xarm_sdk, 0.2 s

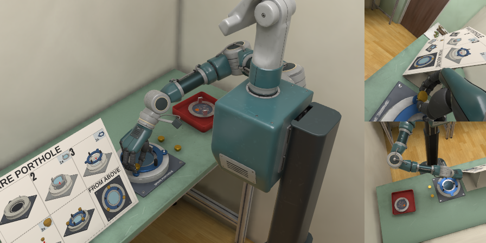R 437 44 76, 1 9 -100, 0 100 9, 19, tips 15 28 125, 24 62 126, 6 61 125, -10 43 56, -22 42 51. Base. Camera -365 870 1112, 48 -64 -60, -78 -62 3
arm.set_servo_cartesian([437.0, 44.4, 76.2, 174.8, 0.7, -179.9])
arm.set_gripper_position(165)
arm.move_thumb(15.3, 28.2, 124.6)
arm.move_index(24.3, 62.3, 126.1)
arm.move_middle(6.4, 61.4, 125.3)
arm.move_ring(-10.3, 43.1, 55.8)
arm.move_little(-22.0, 41.7, 50.6)
base.move(0.0, 0.0, 0.0)

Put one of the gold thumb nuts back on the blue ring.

arm.set_servo_cartesian([437.0, 44.5, 76.7, 174.8, 0.8, -180.0])
arm.set_gripper_position(33)
arm.move_thumb(16.5, 39.5, 121.6)
arm.move_index(22.8, 54.3, 123.9)
arm.move_middle(6.3, 57.0, 123.8)
arm.move_ring(-10.6, 42.5, 55.6)
arm.move_little(-21.2, 40.9, 51.3)
base.move(0.1, 0.0, 0.0)
